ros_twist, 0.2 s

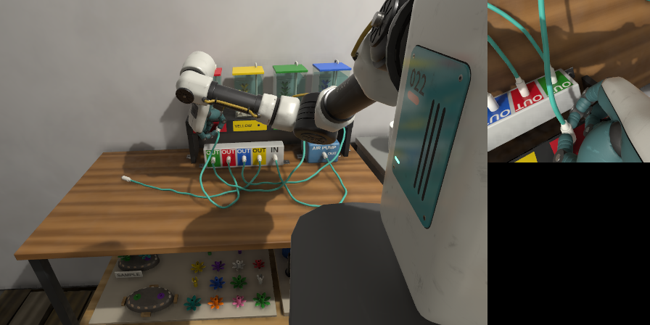R 387 -613 123, -38 -70 -61, 67 24 -70, 2, tips 20 35 107, 19 58 108, 6 45 63, -10 43 55, -22 42 51. Base. Camera 172 208 466, 15 -87 -48, -99 -15 -4

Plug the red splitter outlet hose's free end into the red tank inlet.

twist: {linear: {x: 0.009, y: -0.019, z: 0.000}, angular: {x: 0.13, y: 0.01, z: 0.18}}
gripper: {position: 0.000}
thumb: {thumb_x: 0.000, thumb_y: 0.000, thumb_z: 0.000}
index: {index_x: 0.000, index_y: 0.000, index_z: 0.000}
middle: {middle_x: 0.000, middle_y: 0.000, middle_z: 0.000}
ring: {ring_x: 0.000, ring_y: 0.000, ring_z: 0.000}
little: {little_x: 0.000, little_y: 0.000, little_z: 0.000}
cmd_vel: {linear: {x: 0.000, y: 0.000}, angular: {z: 0.00}}
